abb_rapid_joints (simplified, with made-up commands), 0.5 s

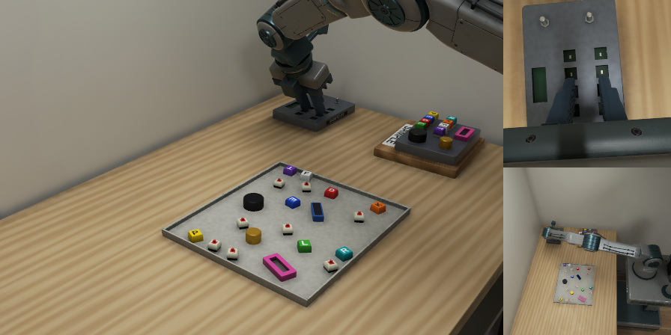R joints -7 67 -38 62 4 53 80, 710 -242 853, -2 -53 -85, -100 2 1, 25. Torso joints 501. Base. Camera 81 780 1318, 54 -71 -45, -79 -62 2
MoveAbsJ [-7.0,66.9,-38.5,61.5,4.3,52.8,79.7], v10, fine, tool0;
g_MoveTo 25.5;
Set_torso [501.0];
Set_base [0.0,0.0,0.0];

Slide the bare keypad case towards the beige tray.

MoveAbsJ [-7.1,67.2,-38.4,61.3,4.3,52.8,79.9], v10, fine, tool0;
g_MoveTo 0.5;
